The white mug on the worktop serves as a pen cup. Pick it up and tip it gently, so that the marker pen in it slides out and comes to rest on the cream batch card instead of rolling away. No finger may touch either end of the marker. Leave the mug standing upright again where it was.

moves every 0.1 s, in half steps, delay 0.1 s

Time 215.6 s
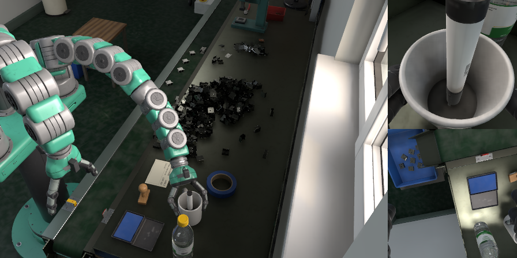C543 R423692392500600500548500588126t500425646i512574647m488574647e379607435 L503751416526557422404505472068t500546645i512462646m488459646e446676505

L493480516525524492500
L493482520527524491500
L493482523526524494500
L489484525526524494500
L490486527527524491500
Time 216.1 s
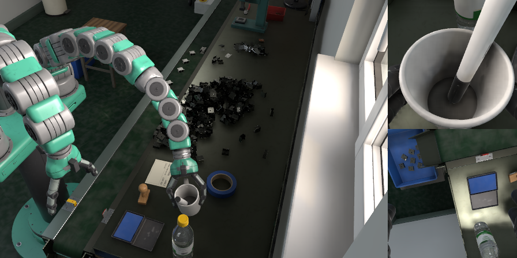C543 R423692392500600500548500588126t500425646i512574647m488574647e379607435 L501746422515573433401516495068t500546645i512463646m488459646e450663504

L487486529528526493500
L489488532528526493500
L487488533525524492500
L485488534525524492500
L483492538528524493500
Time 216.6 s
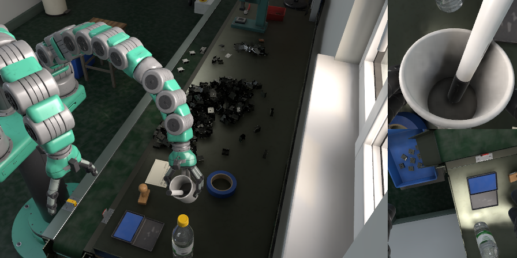C543 R423692392500600500548500588126t500425646i512574647m488574647e379607435 L497744430509586450405522522068t500546645i512463646m488459646e448655502

L483494538528524493500
L482496541526524494500
L481496539525526492500
L482496541527526491500
L480498542528524493500
